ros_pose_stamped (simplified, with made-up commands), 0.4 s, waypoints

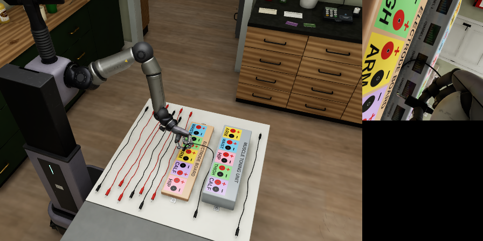R 43 -640 94, -75 -39 -54, 47 -89 -1, 2, tips 14 27 90, 16 46 90, 5 38 52, -9 37 46. Base. Camera -842 -940 1185, 68 25 -69, 35 -94 1
pose: {position: {x: 0.0427, y: -0.6396, z: 0.0936}, orientation: {x: 0.851, y: 0.212, z: -0.467, w: 0.112}}
gripper: {position: 0.0022}
thumb: {thumb_x: 0.0143, thumb_y: 0.0273, thumb_z: 0.0896}
index: {index_x: 0.0158, index_y: 0.0458, index_z: 0.0904}
middle: {middle_x: 0.0052, middle_y: 0.0384, middle_z: 0.0520}
ring: {ring_x: -0.0086, ring_y: 0.0367, ring_z: 0.0463}
base: {forward: 0.0000, left: 0.0000, turn_left: 0.000}

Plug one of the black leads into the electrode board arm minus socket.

pose: {position: {x: 0.0428, y: -0.6413, z: 0.0872}, orientation: {x: 0.851, y: 0.213, z: -0.466, w: 0.113}}
gripper: {position: 0.0000}
thumb: {thumb_x: 0.0159, thumb_y: 0.0385, thumb_z: 0.0839}
index: {index_x: 0.0179, index_y: 0.0355, index_z: 0.0839}
middle: {middle_x: 0.0052, middle_y: 0.0386, middle_z: 0.0516}
ring: {ring_x: -0.0086, ring_y: 0.0367, ring_z: 0.0459}
base: {forward: 0.0002, left: 0.0001, turn_left: 0.000}
